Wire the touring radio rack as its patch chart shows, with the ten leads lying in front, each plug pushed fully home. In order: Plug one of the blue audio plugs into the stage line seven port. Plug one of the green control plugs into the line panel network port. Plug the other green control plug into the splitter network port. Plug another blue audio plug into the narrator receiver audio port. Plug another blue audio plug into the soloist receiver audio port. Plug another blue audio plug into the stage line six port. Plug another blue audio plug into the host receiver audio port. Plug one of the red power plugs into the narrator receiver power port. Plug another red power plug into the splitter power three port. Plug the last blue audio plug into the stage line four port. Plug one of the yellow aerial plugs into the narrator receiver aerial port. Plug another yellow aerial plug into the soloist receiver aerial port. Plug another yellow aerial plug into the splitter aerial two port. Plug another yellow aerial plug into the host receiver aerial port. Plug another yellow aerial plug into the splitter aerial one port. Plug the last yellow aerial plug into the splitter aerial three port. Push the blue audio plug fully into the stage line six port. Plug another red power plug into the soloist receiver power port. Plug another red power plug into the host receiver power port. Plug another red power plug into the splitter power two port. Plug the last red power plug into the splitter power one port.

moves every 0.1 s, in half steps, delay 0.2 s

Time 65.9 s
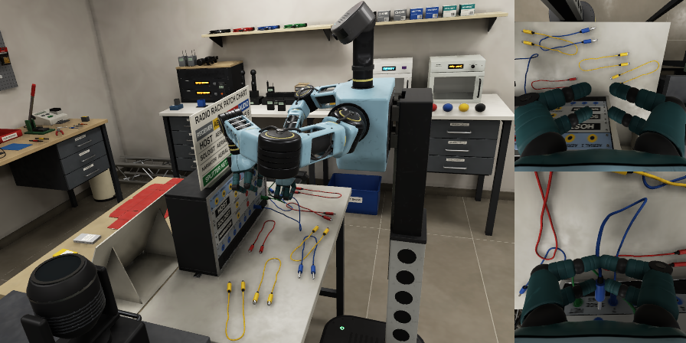C522 R514670594497600501463500407000t519495607i519506607m481512608r481488608e551583654 L489619511518598493463500407020t519518609i519482609m481482609r481518609e509566444

R491502509
hold
hold
R502498501499500502500
hold
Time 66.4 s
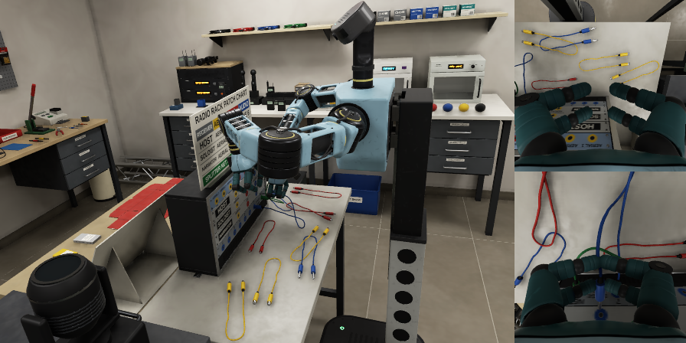C522 R510671597496600501464500407000t519495607i519506607m481512608r481488608e551583654 L489619511518598493463500407020t519518609i519482609m481482609r481518609e509566444

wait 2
R502500501
hold
R498498504500496500500
R490496506501492498500
R484494509501492498500
